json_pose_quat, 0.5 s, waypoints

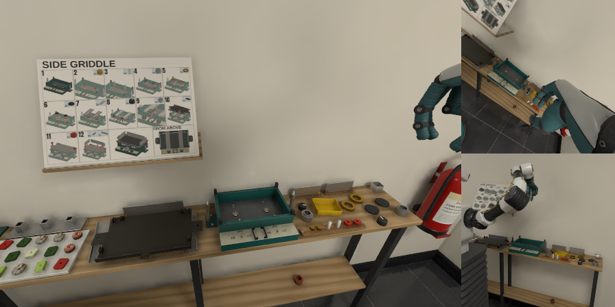R 285 -398 555, 0 0 -100, 100 0 0, 25, tips 15 27 124, 24 67 125, 6 66 125, -10 40 66, -21 39 60. Base. Head -13 28. Camera 85 -27 681, 85 -20 -48, -23 -97 0
{"arm": {"position": [0.285, -0.398, 0.555], "rotation": [0.001, -0.707, -0.707, -0.001], "gripper": 0.025, "thumb": [0.015, 0.027, 0.124], "index": [0.024, 0.067, 0.125], "middle": [0.006, 0.066, 0.125], "ring": [-0.010, 0.040, 0.066], "little": [-0.021, 0.039, 0.060]}, "base": [0.000, 0.000, 0.000], "head": [-0.228, 0.491]}

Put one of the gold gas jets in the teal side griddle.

{"arm": {"position": [0.389, -0.494, 0.542], "rotation": [-0.079, -0.669, -0.732, -0.101], "index": [0.024, 0.067, 0.126], "middle": [0.006, 0.067, 0.125], "little": [-0.021, 0.040, 0.060]}}
